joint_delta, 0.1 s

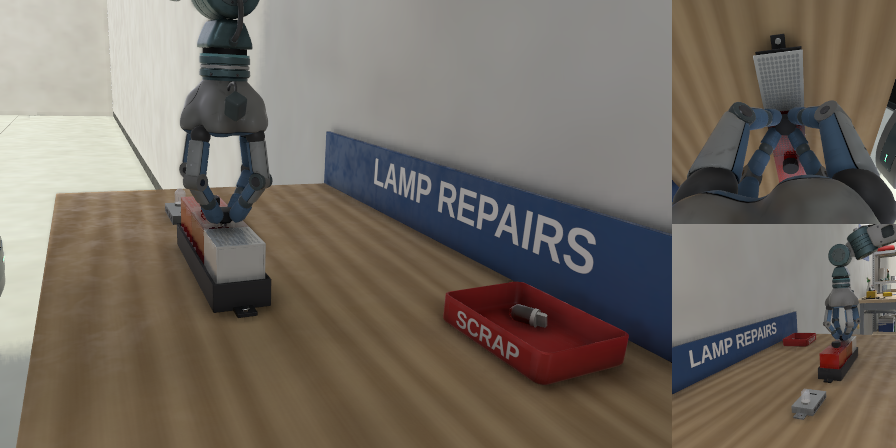R joints 65 -71 6 108 0 66 -125, 467 -111 952, 0 0 -100, -66 75 0, 20, tips 0 -18 157, 20 0 157, 0 22 157, -19 0 156. Torso joints 528. Base. Camera 340 -815 1130, 36 90 -27, 93 -36 5

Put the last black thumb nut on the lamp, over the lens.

R483520490516502494792485t500518490i471500483m499470483r525500485 B500500500
